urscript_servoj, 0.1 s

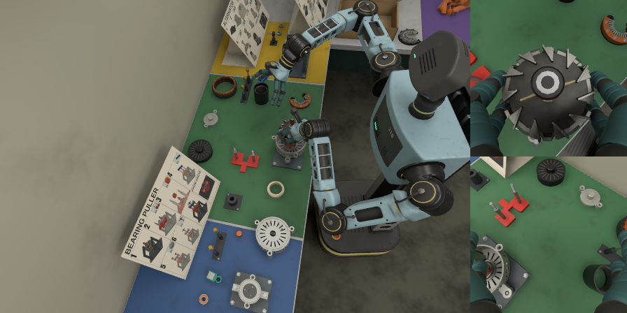R joints 72 92 -67 126 -95 53 -77, 494 -301 235, 61 28 -74, 42 -91 0, 112, tips 19 -80 123, 19 80 123, -19 80 122, -19 -80 122. L joints 50 6 -65 111 -140 85 -66, 395 -148 156, 30 -51 -81, -86 -51 0, 89, tips 19 52 132, 19 -53 132, -19 -52 132, -19 51 132. Torso joints 707. Base. Camera 512 510 1198, 10 -47 -88, -99 1 -12
servoj([1.2568, 1.5989, -1.1632, 2.2064, -1.6597, 0.9206, -1.3508]) # right
rq_move(0) # right
set_thumb([0.019, -0.080, 0.123]) # right
set_index([0.019, 0.080, 0.123]) # right
set_middle([-0.019, 0.080, 0.122]) # right
set_ring([-0.019, -0.080, 0.122]) # right
servoj([0.8744, 0.1098, -1.1374, 1.9434, -2.4505, 1.4891, -1.1478]) # left
rq_move(52) # left
set_thumb([0.019, 0.052, 0.132]) # left
set_index([0.019, -0.053, 0.132]) # left
set_middle([-0.019, -0.052, 0.132]) # left
set_ring([-0.019, 0.051, 0.132]) # left
set_torso([0.707])
set_base([0.000, 0.000, 0.0000])

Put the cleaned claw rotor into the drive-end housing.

servoj([1.2564, 1.6026, -1.1637, 2.2116, -1.6614, 0.9186, -1.3484]) # right
set_thumb([0.019, -0.080, 0.122]) # right
set_index([0.019, 0.080, 0.122]) # right
servoj([0.8792, 0.1120, -1.1383, 1.9545, -2.4491, 1.5041, -1.1430]) # left
rq_move(86) # left
set_thumb([0.019, 0.015, 0.129]) # left
set_index([0.019, 0.004, 0.121]) # left
set_middle([-0.019, 0.004, 0.122]) # left
set_ring([-0.019, -0.005, 0.121]) # left
set_base([0.000, 0.000, 0.0001])
